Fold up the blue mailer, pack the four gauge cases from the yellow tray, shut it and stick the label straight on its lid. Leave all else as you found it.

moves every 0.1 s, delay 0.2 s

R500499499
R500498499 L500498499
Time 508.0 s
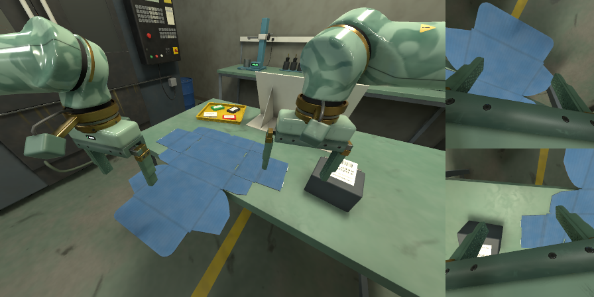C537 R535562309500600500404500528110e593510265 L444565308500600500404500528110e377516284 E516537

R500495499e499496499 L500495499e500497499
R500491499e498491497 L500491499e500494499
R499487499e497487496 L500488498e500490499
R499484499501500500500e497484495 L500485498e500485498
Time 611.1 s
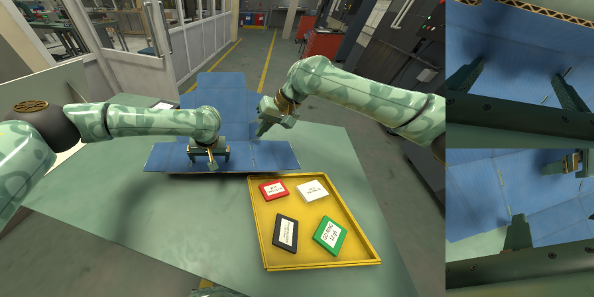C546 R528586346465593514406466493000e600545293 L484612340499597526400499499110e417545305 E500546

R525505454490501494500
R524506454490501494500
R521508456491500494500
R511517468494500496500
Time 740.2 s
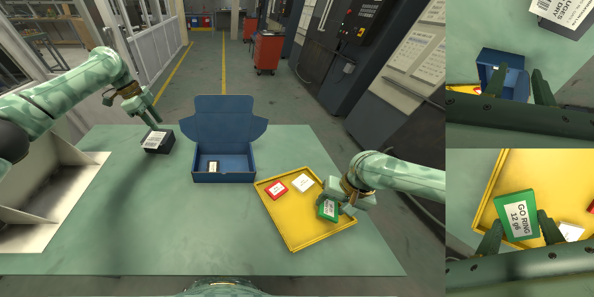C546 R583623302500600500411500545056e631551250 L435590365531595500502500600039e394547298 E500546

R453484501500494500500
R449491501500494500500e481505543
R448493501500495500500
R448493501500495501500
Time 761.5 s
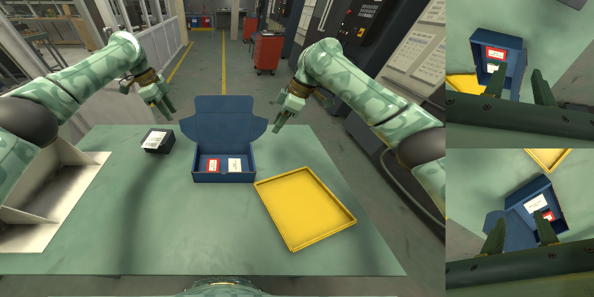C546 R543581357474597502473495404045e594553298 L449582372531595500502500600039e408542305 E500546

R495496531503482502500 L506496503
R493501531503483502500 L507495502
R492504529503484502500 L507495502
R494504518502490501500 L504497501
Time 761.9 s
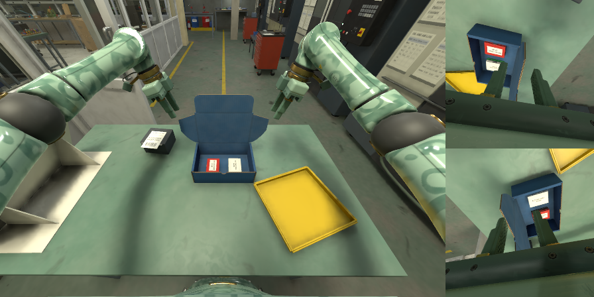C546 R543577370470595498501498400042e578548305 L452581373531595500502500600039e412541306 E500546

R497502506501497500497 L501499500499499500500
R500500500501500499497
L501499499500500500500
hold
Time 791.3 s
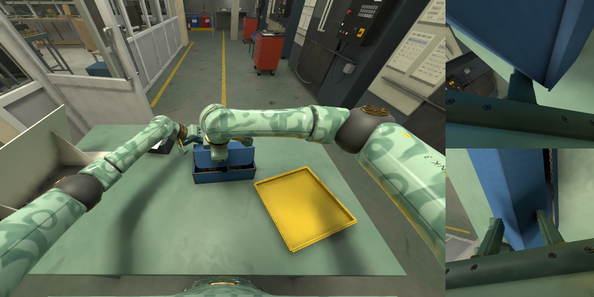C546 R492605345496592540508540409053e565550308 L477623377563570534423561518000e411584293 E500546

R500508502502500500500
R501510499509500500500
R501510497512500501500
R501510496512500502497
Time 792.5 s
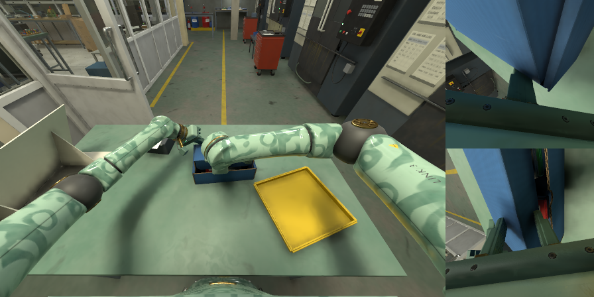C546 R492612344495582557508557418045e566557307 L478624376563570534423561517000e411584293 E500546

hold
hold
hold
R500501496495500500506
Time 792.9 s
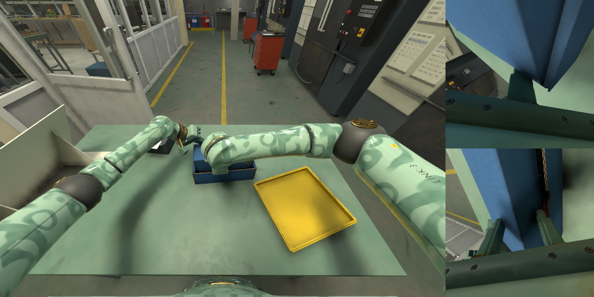C546 R492613343495582557508557418052e566557307 L477623377563570534423561518000e411584293 E500546

R501503492489500499500
R501504493485500498500
R501506494483500498500
R501506495482500498500
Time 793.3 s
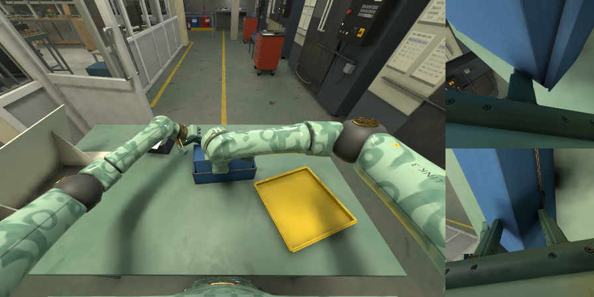C546 R493614341496590544509544411059e566555307 L478623376563570534423561518000e411584293 E500546

R501507495482500498500
R501507496483500499500
R500508496485500499500
R501508497488500498500
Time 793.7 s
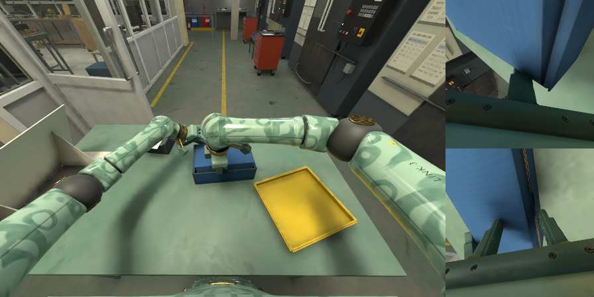C546 R493616339498598519509520402058e563555307 L477623376563570534423561517000e411584293 E500546

R501507498491500499500
R500507499494500499500
R500506500496500499500
hold
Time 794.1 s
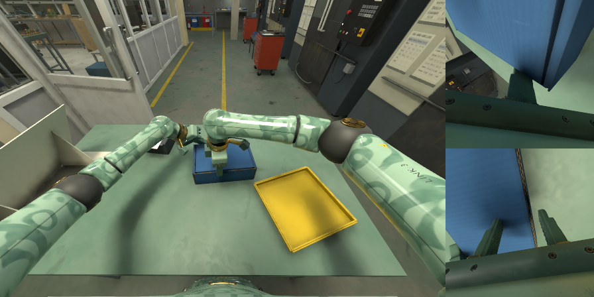C546 R493619338499600505510505401058e559557307 L477623376563570534423561517000e411584293 E500546

hold
hold
R504490513 L488489505
R509479526 L475478508
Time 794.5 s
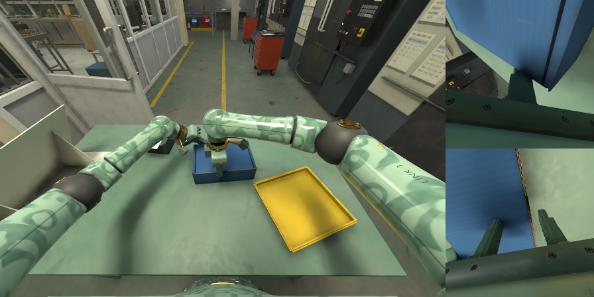C546 R493620338500600503510503401058e558557307 L477623377563570534423561517000e411584293 E500546

R515473528 L469474504
R521474523 L469475496
R530478513 L469474492
R536482503 L472476491
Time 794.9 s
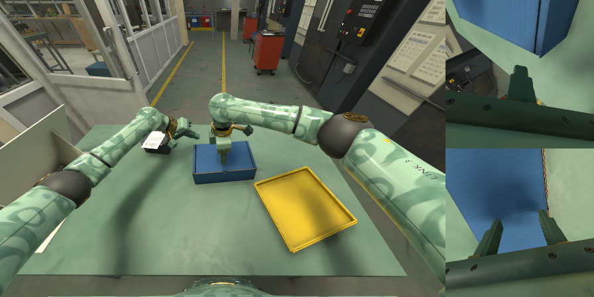C546 R499610349500600503510503401058e560552308 L465614378563570534423561517000e404580292 E500546

R539485498 L483486494
R536488496 L495495498
R523493497
R508497498
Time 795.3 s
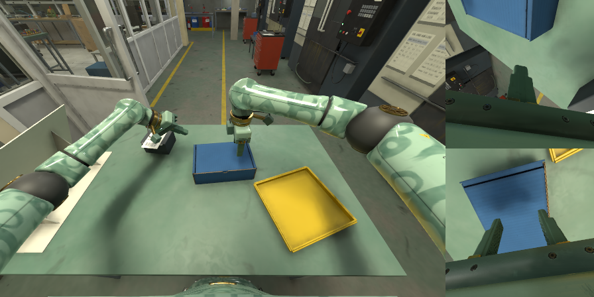C546 R515603349499600504510504401058e575548306 L457607376563570534423561517000e397577290 E500546

hold
hold
R503500502501508501497 L494497498506504504500
R505500505502516503496 L487495496511507509507
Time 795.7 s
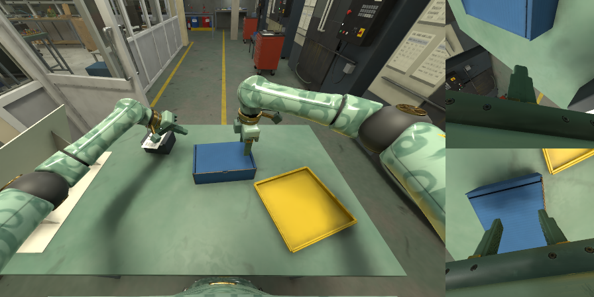C546 R517603349500600504510504401058e577548306 L457607376563570534423561517000e397577290 E500546

R506499505502519503500 L484494495513508510500
R506499505502519503500 L484494495513508510504
R506500505502518504500 L484495496513508510500
R507500505502518504496 L484495496513508510503
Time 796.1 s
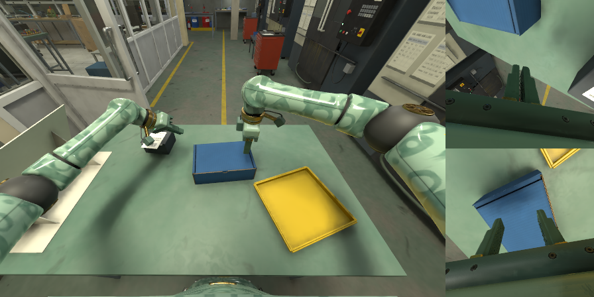C546 R519602351497600507483506402054e580547305 L451605374557571540418545536006e392577286 E500546

R507500505503518503500 L484495496513508510500
R506499505503518503500 L484497495513507510500
R506499506502518503500 L484498495513507509500
R506499506502518503495 L484498496513508509503
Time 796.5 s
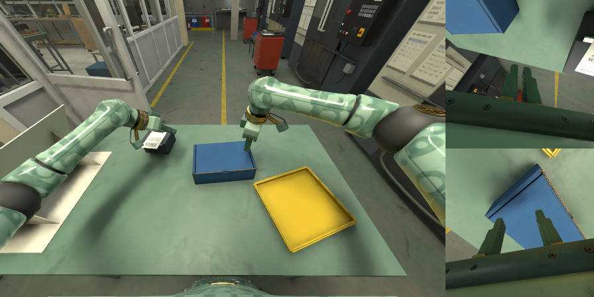C546 R522603353494599511460508409050e582547304 L445603373552571547418526551008e387577283 E500546

R507500506502518503500 L483499496513508510500
R507500505502519504500 L483500495513508510500
R507499505503518503500 L484499495513508510500
R507499505503518503496 L484499496513507510504
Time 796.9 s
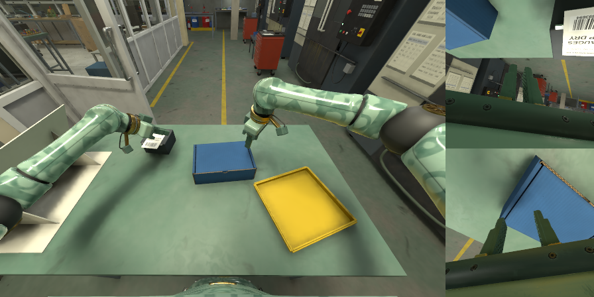C546 R525603356493599516435508424045e585546303 L437603371548568555423503564011e382577277 E500546

R507499505502518503500 L484500496513507510500
R507499506502518503500 L484500495513508510500
R507499506502518503500 L484500495513508510500
R506500505502518504496 L484501496513508509504
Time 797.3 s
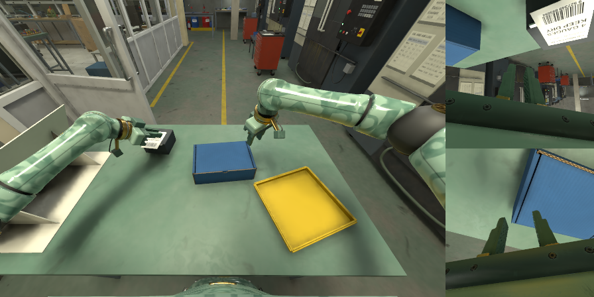C546 R528602359494597522415506448041e588546302 L429603369545563563435475571015e376577268 E500546

R507500505502518504500 L485501496513508509500e489496485
R508499505503518503500 L485501495513507510500
R507499505503519503500 L484502495513507510500
R506499505502517503500 L484503495513508510503
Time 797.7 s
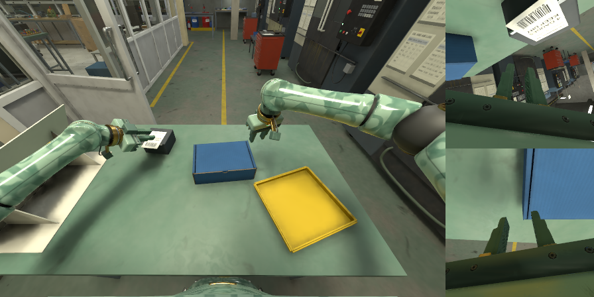C546 R531602361495596526404503471037e589545301 L424603367545557569447455572019e372576263 E500546

R504499503501510502500 L485505495513508510500
R502499501500503500497 L486506496513507510500
R500500499500500500497 L488508496513508510500
R500500499500500500497 L489510496513508510504
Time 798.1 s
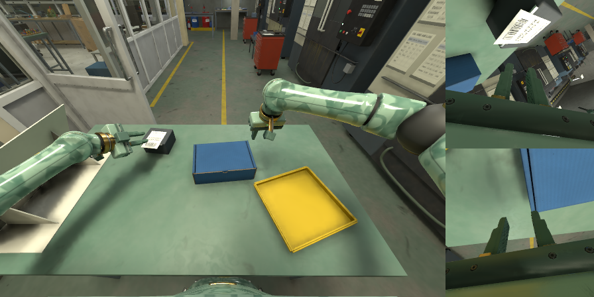C546 R533602363497596529400500491037e590544301 L416605365545548575465432565022e368575255 E500546

R500500500500500500497 L491511497513508510500
R500499500500500500497 L492512497513508510500
L493513497513507510500
L493514497513507511504
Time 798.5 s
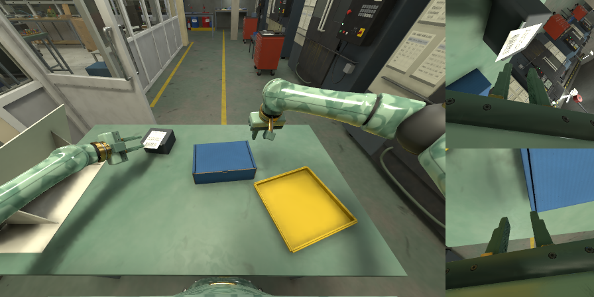C546 R533602363497596529400500491034e590544301 L413609364548541577482418555026e368577252 E500546

L493514497513508511500
L494512497513508509500
L497508498508504506500
hold
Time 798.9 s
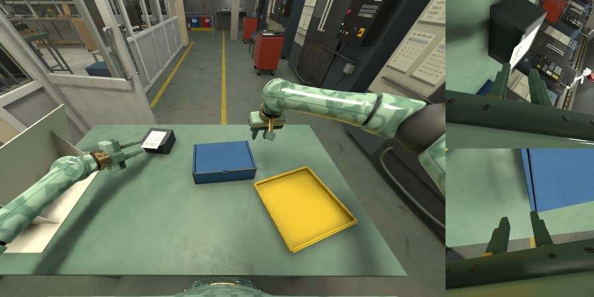C546 R533602363497596529400500491034e590544301 L409616363553532579502407536030e375590248 E500546

hold
hold
L504503504505500499500
L508508508511500499500
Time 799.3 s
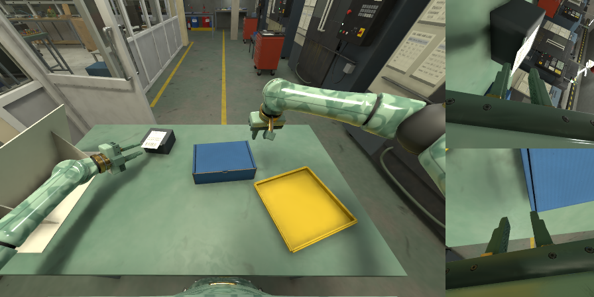C546 R533602363497596529400500491034e590544301 L409617363552531579504406534030e376591247 E500546

L510510510512500499500
L510508511512500499500
L510505512512500498500
L510503512511499498500e535519513
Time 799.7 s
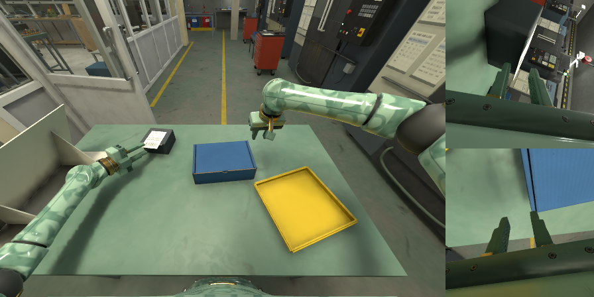C546 R533602363497596529400500491034e590544301 L413620367554516583503402518030e389603250 E500546

L506501508507499499500e524511509
L503500502
hold
L500500499500500500494
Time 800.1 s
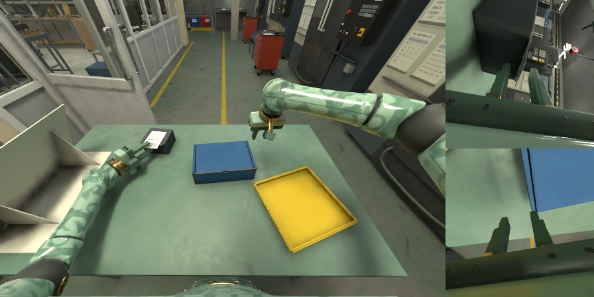C546 R533602363497596529400500491034e590544301 L416621371553506584501400507030e399608253 E500546

hold
L500499500500500500494
hold
L500499499500500500494
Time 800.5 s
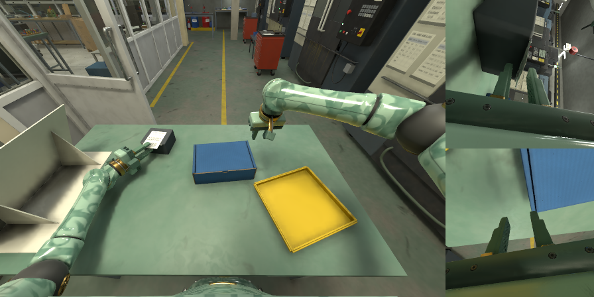C546 R533602363497596529400500491034e590544301 L416621371553506584501400507018e400608253 E500546

hold
L500500500500500500496
hold
L500499499500500500497
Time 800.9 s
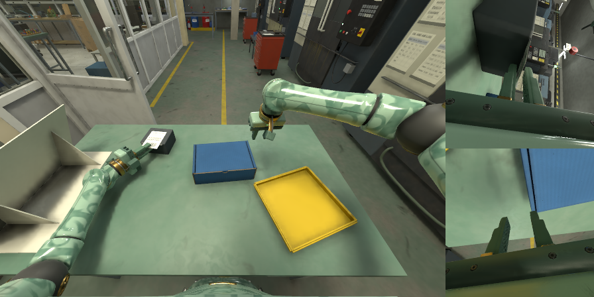C546 R533602363497596529400500491034e590544301 L416621371553506584501400507006e399608253 E500546

L500499499
hold
L500502499499500500500
hold
hold
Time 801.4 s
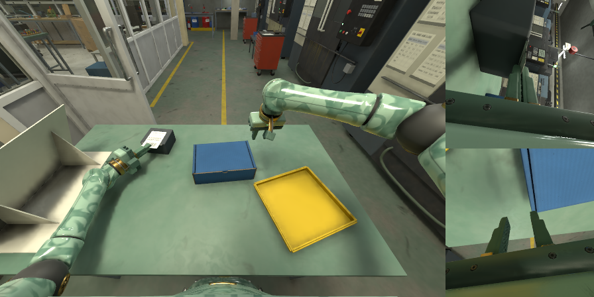C546 R533602363497596529400500491034e590544301 L416620371553506584501400506001e399608254 E500546

hold
Le492496499
Le487493499
L499502495
L498501490
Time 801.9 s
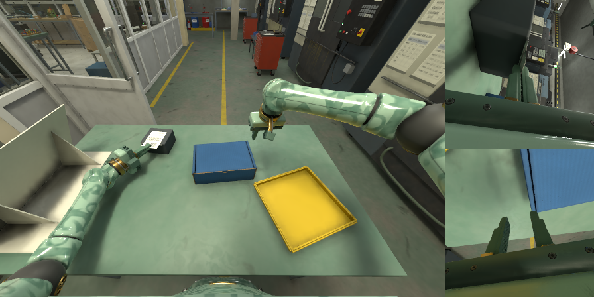C546 R533602363497596529400500491034e590544301 L416620371553505584501400506001e397607254 E500546

L498498484e496503485
L497496481e496503482
L497493484
L499492488
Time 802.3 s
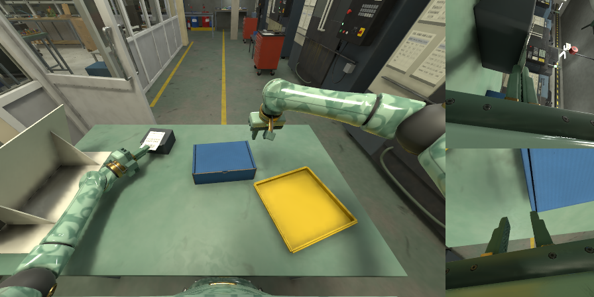C546 R533602363497596529400500491034e590544301 L415619366553506584501400507000e395608248 E500546

L499481492500499500500
L500463496499498500500
L511458496499498500500
L526466494499497500500e468472496
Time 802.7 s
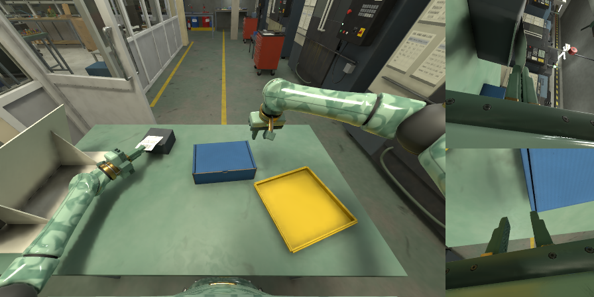C546 R533602363497596529400500491034e590544301 L415610362552507585501400508000e389604243 E500546

L532479494500497500500e469469501
L530488495e471465511
L527494495e470455521
L521497495e475453525
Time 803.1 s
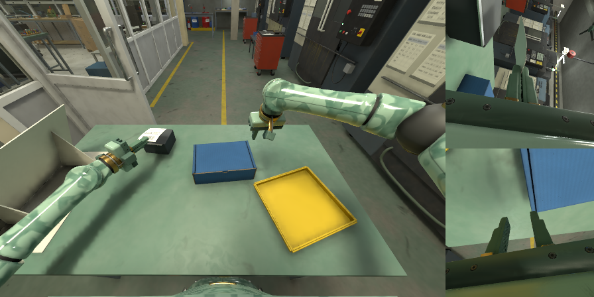C546 R533602363497596529400500491034e590544301 L427601360549508587500400509000e375590244 E500546

L519499494499498500500
L530499491499497500500
L542500489499497501500
L544501489499498501500e510502523
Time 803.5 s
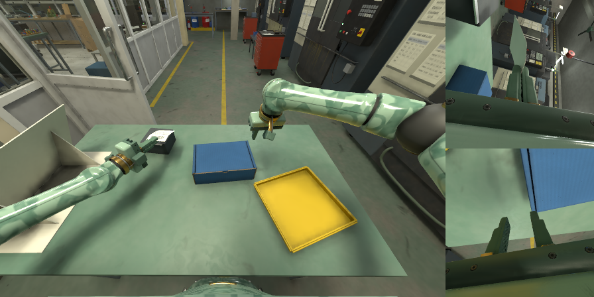C546 R533602363497596529400500491034e590544301 L435600357547508588500400509000e368577252 E500546

L542501490498498500500e510494531
L542499491499498500500e512481543
L541500490499498500500e519471553
L542501489499498500500e528466559
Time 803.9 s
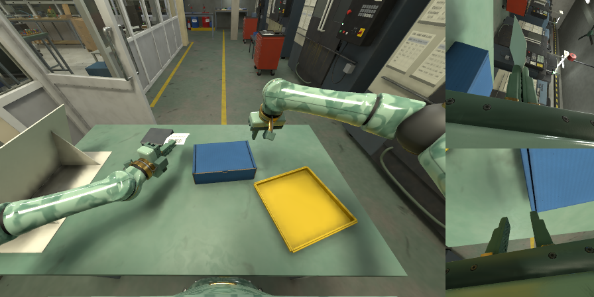C546 R533602363497596529400500491034e590544301 L456600352543509590499401511000e373573268 E500546

L544502489499497500500e543463564
L546503489498497501500e560461564
L548503488498497501500e572464556
L548503487499497501500e578472544
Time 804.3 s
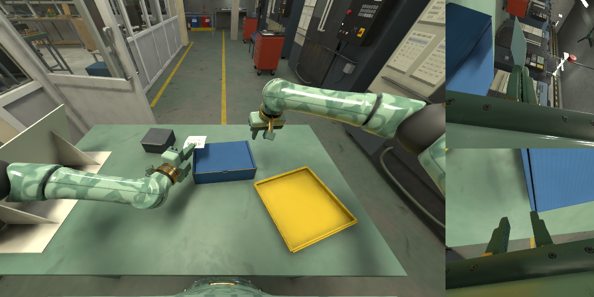C546 R533602363497596529400500491034e590544301 L475601347539511591499401512000e392558294 E500546

L549503487499496500500e580478532
L546503488498496500500e573486519
L528502492e543492508
L509500496e514498502
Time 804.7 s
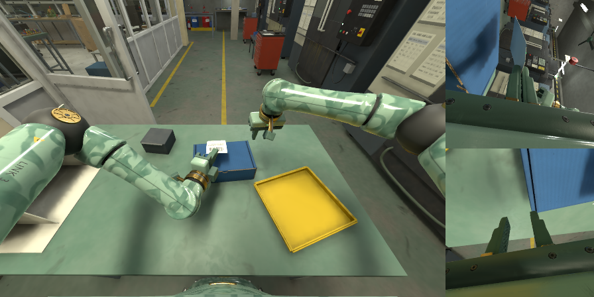C546 R533602363497596529400500491034e590544301 L495602342534512593499401513000e425548308 E500546

hold
hold
R482503500e486498506 L500505503
R464507501500499500500 L500511508500499500500
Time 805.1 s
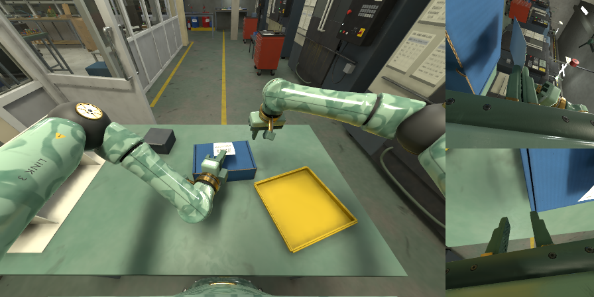C546 R533602363497596529400500491034e590544301 L497602342534513593499401514000e429547309 E500546

R456508502 L498513510
R456508501 L499512508500499500500
R458507501 L501515503
R458507501501499500500 L501517498
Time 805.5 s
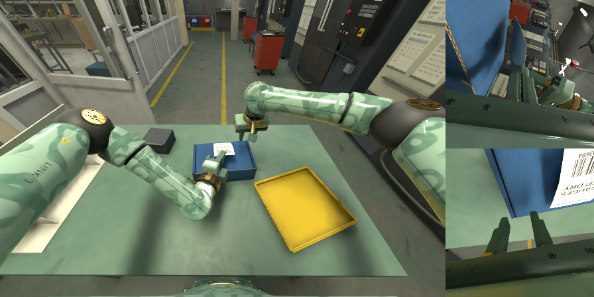C546 R516605364497596528401500490034e576545306 L497608345532513594499401514000e429551309 E500546

R457508501 L500516496
R460507501 L499512496
R475504500 L500509497
R492503499 L501507498
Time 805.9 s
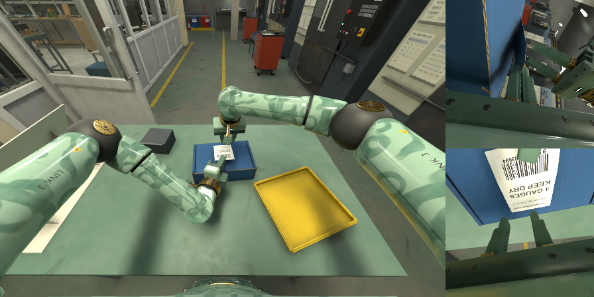C546 R498609365497596529401500489034e558548308 L497615345532513594499401514000e431557308 E500546

R501513500 L501504498500500500500
R502523500
R500520499
R499512499 L500499500
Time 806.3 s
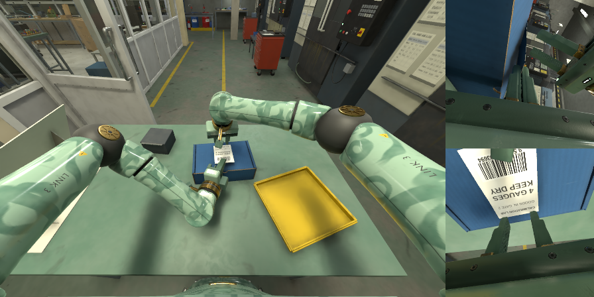C546 R495615365497596529401500489034e555552308 L497617344532513594499401514000e431559308 E500546

R500507499
R501506499
R501506500
hold
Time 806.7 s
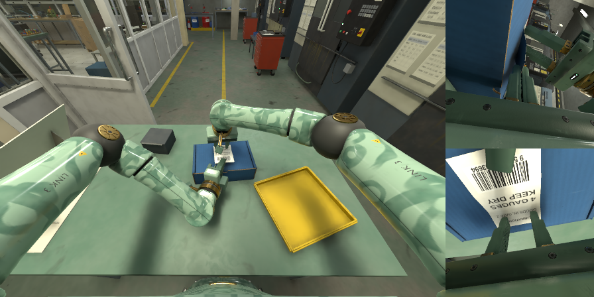C546 R495618365497596529401500489034e555554308 L497616345532513594499401514000e431559308 E500546

hold
L500497499500500500512
L500496499
L500497497
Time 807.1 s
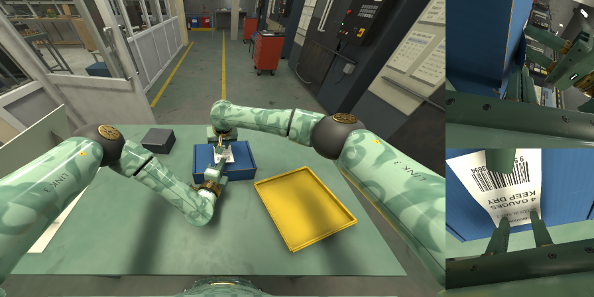C546 R495618365497596529401500489034e555554308 L497616345532513594499401514008e431558308 E500546

L499499495e502498500
L496500490e502498500
L494500484e501500500
L494500481e503500501
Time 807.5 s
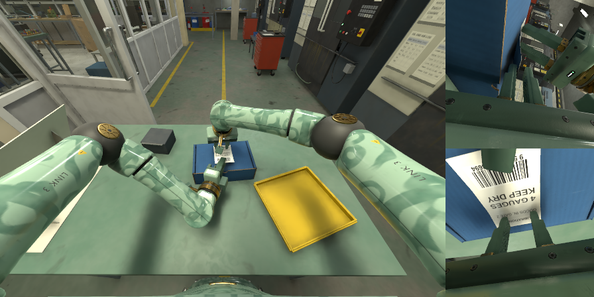C546 R495619365497596529401500489034e555554308 L496616342532513594499401514012e431558308 E500546

R501503499 L492498482500501500500e506493502
R501497496 L481487485500506500500e488479502
R502491490 L469476489500512500500e453472498
R502491480 L460474491501515500500e421479486
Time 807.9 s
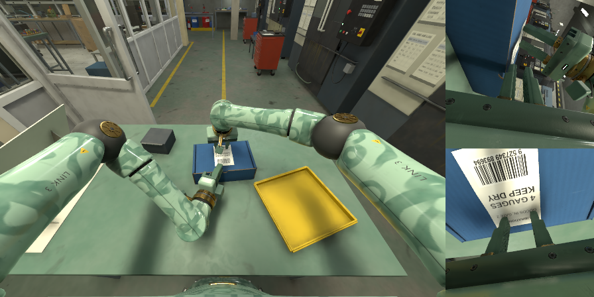C546 R495618364497596529401500489034e555554307 L491613334536513592499401514012e430553308 E500546

R502499473 L457477493501516500500e405487469
R502505481 L455482495501516500500e404490453
R501508492 L457486496501515500500e417492444
R500507498 L472493497500509500500e451496460
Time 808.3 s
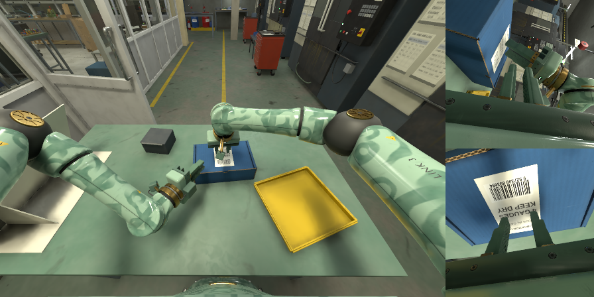C546 R496617356497596529401500489034e561552308 L476604331553513584502401514012e403547302 E500546

R500505500 L489498499
hold
R502503499
R502496496
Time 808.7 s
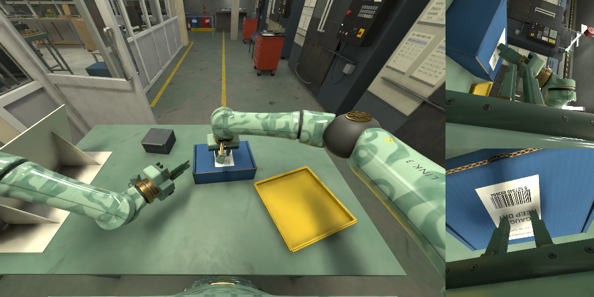C546 R496619356497596529401500489035e561553308 L466602330562513577503401514012e380545287 E500546

R502490491
R503492480e509489501
R504499471
R502505479
